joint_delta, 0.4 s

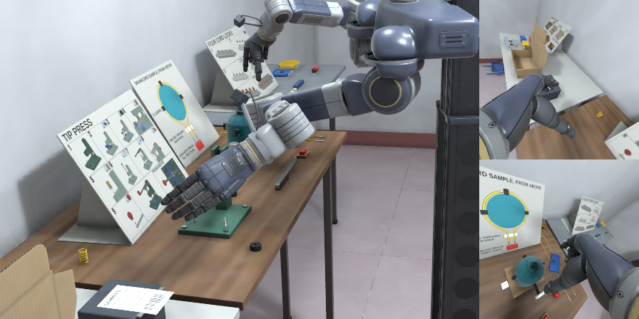R joints 84 99 -72 116 63 -100 94, 415 -423 254, 13 -2 -99, 42 -90 7, 63, tips 15 -6 124, 15 99 126, 6 43 74, -10 40 66, -21 39 60. L joints -21 73 87 120 -17 -85 -10, 491 410 211, 72 -33 -61, -42 -91 0, 96, tips 15 12 123, 21 -106 124, 4 -106 125, -13 -107 122, -28 -104 102. Torso joints 534. Base. Camera 257 1651 714, 10 -94 -33, -99 -8 -6

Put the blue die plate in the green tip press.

R491536395476491503685499t500501500i500500500m500500500r500500500l500500500 B500500500
